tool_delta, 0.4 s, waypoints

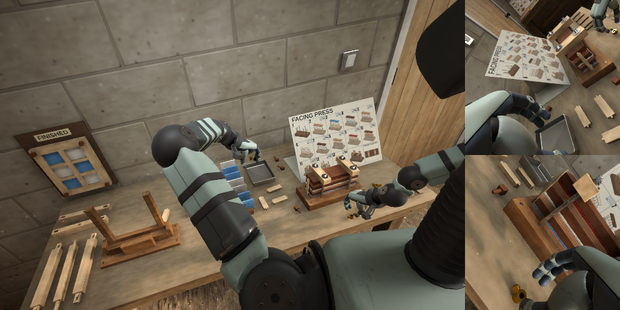R 363 737 556, 0 100 1, -36 -1 93, 27, tips 13 19 104, 20 59 105, 5 59 105, -8 34 56. L 2 560 675, 0 100 0, -82 0 -57, 41, tips 13 -12 105, 20 -66 105, 5 -66 105, -8 -34 55. Base. Camera 779, -7 61 79, 99 12 0

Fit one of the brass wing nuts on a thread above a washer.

R498500531500500501501t500500500i500500500m500500500r500500500 L500500500500500500501t500500500i500500500m500500500r500500500 B500500500
